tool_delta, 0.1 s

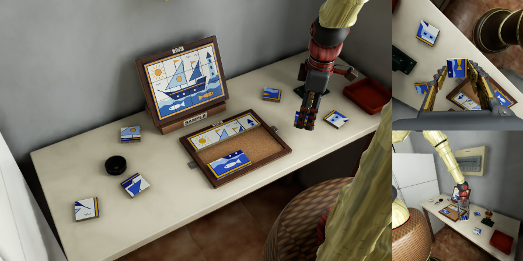R 312 762 803, 1 100 1, -28 1 -96, 56. Camera 1663, 0 72 70, 100 0 0

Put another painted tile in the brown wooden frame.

R451552509500499459494
